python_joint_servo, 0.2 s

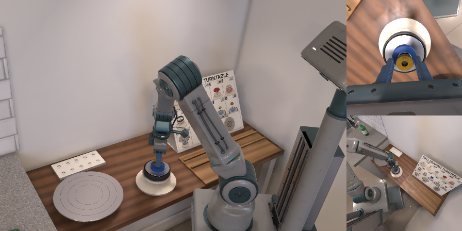R joints 2 31 -55 132 44 37 90, 303 -274 117, 0 -1 -100, 1 100 -1, 42. Torso joints 536. Base. Camera 326 865 1060, -4 -84 -54, -99 -2 10
arm.servo_j([0.028, 0.543, -0.961, 2.300, 0.773, 0.651, 1.579])
arm.gripper.move(0.042)
torso.move(0.536)
base.move(0.000, 0.000, 0.000)

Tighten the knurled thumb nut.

arm.servo_j([0.129, 0.484, -0.834, 2.299, 0.663, 0.601, 1.172])
